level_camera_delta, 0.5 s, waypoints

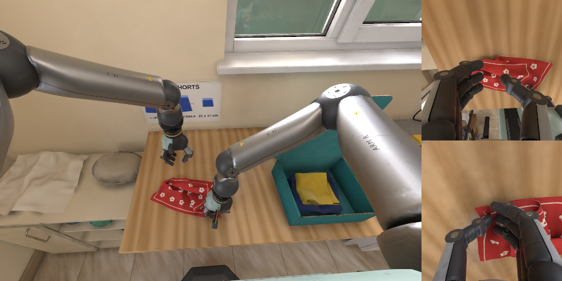R 19 697 246, -11 99 1, -98 -11 15, 1, tips 0 -6 141, 23 7 145, 0 12 146, -23 8 145. L -129 566 404, -3 100 -1, 99 2 -13, 27, tips 0 24 145, 23 -22 147, 0 -21 147, -23 -22 147. Base. Camera 714, 0 75 66, 100 0 0

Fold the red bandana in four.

R500486500515500498499t500505498i500499500m500492498r500497499 L500500500501499500499t500499500i500501500m500500500r500500500 B500501500
